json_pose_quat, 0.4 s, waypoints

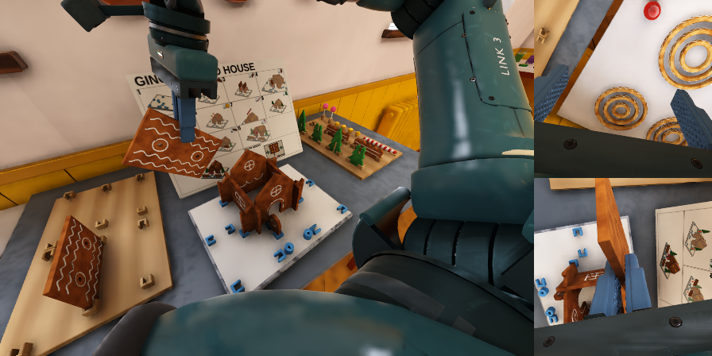R 399 -73 218, 6 23 -97, 99 13 9, 7. L 351 391 292, 0 0 -100, -35 94 0, 105. Base. Head -32 43. Camera 100 -44 364, 62 -39 -68, -53 -85 0
{"right": {"position": [0.399, -0.073, 0.218], "rotation": [0.052, -0.653, -0.748, -0.107], "gripper": 0.007}, "left": {"position": [0.351, 0.391, 0.292], "rotation": [0.000, -0.176, 0.984, 0.000], "gripper": 0.105}, "base": [0.000, 0.000, 0.000], "head": [-0.563, 0.746]}

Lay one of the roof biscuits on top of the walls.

{"right": {"position": [0.386, -0.097, 0.208], "rotation": [0.145, -0.770, -0.621, -0.010]}}
